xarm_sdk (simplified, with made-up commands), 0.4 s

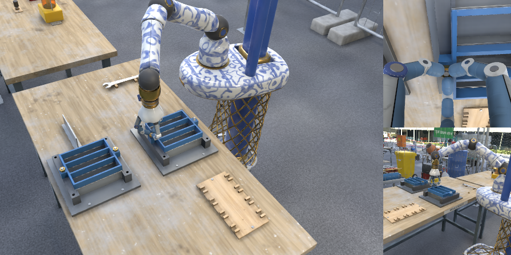R 470 363 84, -1 0 -100, -93 37 1, 11, tips 0 -13 133, 10 6 134, -13 9 133. Base. Camera 737 1310 1031, -30 -67 -68, -93 37 5
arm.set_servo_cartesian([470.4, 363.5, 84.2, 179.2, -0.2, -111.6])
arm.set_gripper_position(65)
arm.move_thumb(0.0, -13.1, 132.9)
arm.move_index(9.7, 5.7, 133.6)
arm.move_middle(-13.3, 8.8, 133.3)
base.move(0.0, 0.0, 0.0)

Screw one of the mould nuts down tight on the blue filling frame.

arm.set_servo_cartesian([472.2, 366.0, 82.9, 179.5, -0.4, -164.8])
arm.set_gripper_position(0)
arm.move_thumb(0.0, 5.5, 117.9)
arm.move_index(-13.5, -7.6, 109.4)
arm.move_middle(11.5, -6.6, 110.3)
base.move(0.0, 0.2, 0.0)
